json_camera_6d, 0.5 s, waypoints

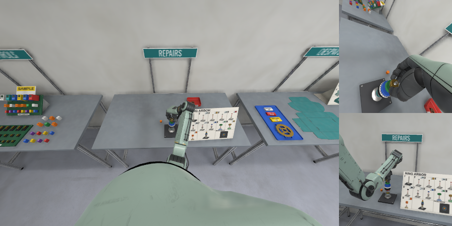R 19 53 934, 0 64 77, -69 -56 46, 21, tips 19 35 148, 31 75 150, 8 76 150, -13 49 76. Base. Head -18 51. Camera 954, 0 -63 -78
{"arm": {"position": [0.019, 0.053, 0.934], "rotation": [-0.724, 0.533, -0.438, -0.689, -0.559, 0.460], "gripper": 0.021, "thumb": [0.019, 0.035, 0.148], "index": [0.031, 0.075, 0.150], "middle": [0.008, 0.076, 0.150], "ring": [-0.013, 0.049, 0.076]}, "base": [0.000, 0.000, 0.000], "head": [-0.317, 0.890]}

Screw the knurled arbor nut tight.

{"arm": {"position": [0.019, 0.053, 0.935], "rotation": [-0.999, 0.038, -0.026, -0.046, -0.774, 0.632], "gripper": 0.006, "thumb": [0.020, 0.049, 0.144], "index": [0.030, 0.066, 0.147], "middle": [0.007, 0.069, 0.147], "ring": [-0.013, 0.049, 0.071]}, "base": [0.000, 0.000, 0.000], "head": [-0.316, 0.890]}
